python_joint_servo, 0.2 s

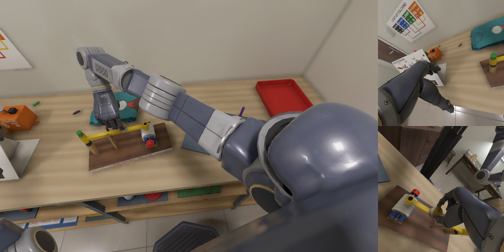R joints -12 83 -43 4 64 -116 -144, 554 -51 172, 2 0 -100, -95 30 -2, 10, tips 8 28 125, 21 62 125, 6 44 70, -10 40 63, -22 40 56. L joints 11 47 -1 94 7 -104 -6, 572 265 259, 0 0 -100, -100 0 0, 96, tips 15 12 123, 21 -106 124, 4 -106 125, -13 -107 122, -28 -104 102. Torso joints 622. Base. Camera 96 -42 675, 49 -34 -80, -57 -82 0
right.servo_j([-0.208, 1.445, -0.749, 0.072, 1.109, -2.016, -2.510])
right.gripper.move(0.010)
right.move_thumb(0.008, 0.028, 0.125)
right.move_index(0.021, 0.062, 0.125)
right.move_middle(0.006, 0.044, 0.070)
right.move_ring(-0.010, 0.040, 0.063)
right.move_little(-0.022, 0.040, 0.056)
left.servo_j([0.196, 0.820, -0.018, 1.633, 0.124, -1.811, -0.111])
left.gripper.move(0.096)
left.move_thumb(0.015, 0.012, 0.123)
left.move_index(0.021, -0.106, 0.124)
left.move_middle(0.004, -0.106, 0.125)
left.move_ring(-0.013, -0.107, 0.122)
left.move_little(-0.028, -0.104, 0.102)
torso.move(0.622)
base.move(0.000, 0.000, 0.000)

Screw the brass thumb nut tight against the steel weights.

right.servo_j([-0.206, 1.444, -0.748, 0.076, 1.109, -2.017, -2.508])
right.gripper.move(0.000)
right.move_thumb(0.017, 0.037, 0.123)
right.move_index(0.018, 0.054, 0.123)
right.move_little(-0.021, 0.040, 0.056)
